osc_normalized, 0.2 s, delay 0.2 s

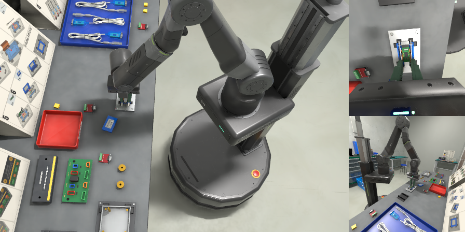R 433 -221 36, 0 0 -100, -85 53 0, 19. Base. Camera 690 396 1162, -30 -36 -88, -85 52 7

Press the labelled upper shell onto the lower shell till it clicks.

[0.069, 0.034, 0.071, 0.002, -0.012, -0.014, -0.05, 0.000, 0.000, 0.000]
